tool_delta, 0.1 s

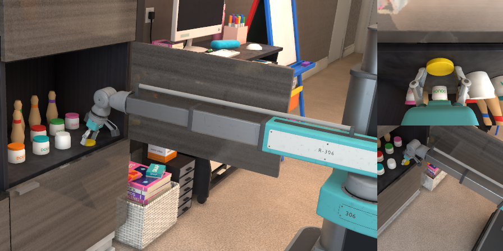R -320 678 1771, -33 93 16, -43 0 -90, 52. Camera 1207, 3 31 95, 100 -8 0

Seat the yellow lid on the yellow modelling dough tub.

R498500494500500500490
